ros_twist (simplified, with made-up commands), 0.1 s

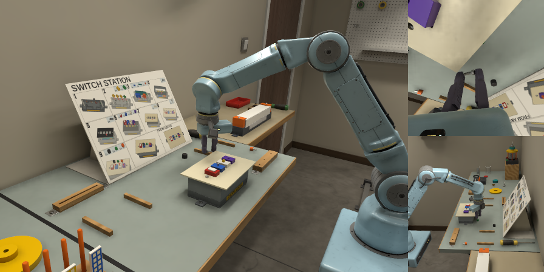R 580 147 70, 0 -1 -100, 58 81 0, 21. Camera 125 903 437, 49 -80 -34, -84 -54 5

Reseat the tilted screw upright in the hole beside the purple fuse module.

twist: {linear: {x: -0.021, y: 0.003, z: -0.011}, angular: {x: 0.00, y: 0.00, z: 0.00}}
gripper: {position: 0.015}
